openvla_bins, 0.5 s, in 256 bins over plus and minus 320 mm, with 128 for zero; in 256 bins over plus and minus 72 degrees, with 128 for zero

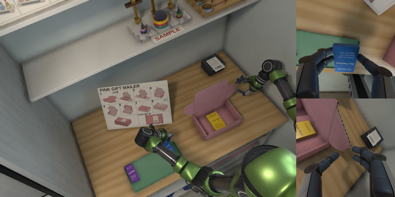R 538 -71 1457, -42 10 90, 2 -99 12, 32, tips 0 -25 145, 12 24 147, -12 24 146. L 84 249 1375, 20 46 87, 84 -53 9, 54, tips 0 36 145, 12 -36 147, -12 -35 147. Base. Camera 1411, -14 -54 -83

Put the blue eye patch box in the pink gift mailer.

128 128 128 128 128 128 65 128 128 128 128 128 128 128 128 128 172 98 132 132 134 137 79 128 128 128 128 128 128 128 128 128 128 128 128
